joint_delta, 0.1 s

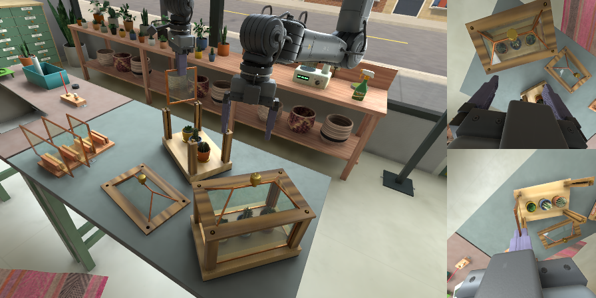R joints 61 46 -103 131 -77 -38 22, 231 -188 302, 0 0 -100, 47 88 0, 3. L joints -2 8 -22 110 3 -98 40, 421 159 296, 15 6 -99, 35 -94 0, 94. Torso joints 772. Base. Camera 874 334 607, -70 -36 -61, -51 86 8

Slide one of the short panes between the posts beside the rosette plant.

R507497479489524496487497 L500500499500500500500500 B500500500
